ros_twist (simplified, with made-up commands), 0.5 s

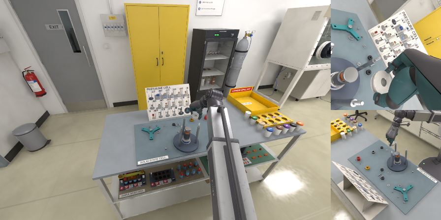R 736 15 240, 12 -14 -98, 76 65 0, 26, tips 15 13 122, 15 75 123, 7 32 71, -8 28 65, -17 31 57. Base. Camera 42 176 757, 82 4 -57, 5 -100 0

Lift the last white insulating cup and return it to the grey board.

twist: {linear: {x: -0.063, y: 0.089, z: -0.093}, angular: {x: 0.00, y: 0.00, z: -0.05}}
gripper: {position: 0.011}
thumb: {thumb_x: 0.000, thumb_y: 0.000, thumb_z: 0.000}
index: {index_x: 0.000, index_y: 0.000, index_z: 0.000}
middle: {middle_x: 0.000, middle_y: 0.000, middle_z: 0.000}
ring: {ring_x: 0.000, ring_y: 0.000, ring_z: 0.000}
little: {little_x: 0.000, little_y: 0.000, little_z: 0.000}
cmd_vel: {linear: {x: 0.000, y: 0.000}, angular: {z: 0.000}}
